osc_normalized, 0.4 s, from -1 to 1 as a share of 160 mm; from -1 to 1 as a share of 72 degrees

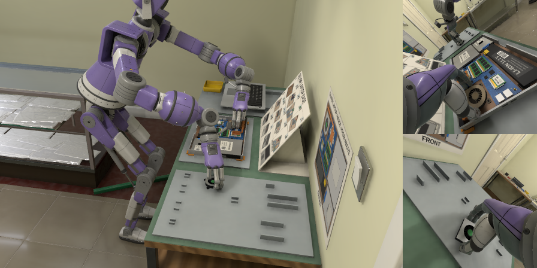R 497 -524 826, 0 0 -100, 34 -94 0, 63, tips 15 8 124, 23 86 126, 6 86 125, -10 40 66. L 534 -88 831, 1 0 -100, -1 100 0, 59, tips 15 -10 124, 24 -84 125, 6 -84 125, -10 -40 66. Base. Camera 607 -1605 1654, -13 85 -51, 99 17 2

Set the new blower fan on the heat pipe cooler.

[-0.002, 0.001, -0.007, 0.003, 0.001, 0.003, -0.24, -0.001, 0.019, 0.000, 0.000, -0.016, 0.000, 0.000, -0.017, 0.000, 0.000, 0.000, 0.000, -0.002, -0.002, -0.006, 0.000, 0.000, 0.000, -0.15, -0.001, -0.021, 0.000, 0.000, 0.020, -0.001, 0.000, 0.018, -0.001, 0.000, 0.000, 0.000, 0.000, 0.000, 0.000]
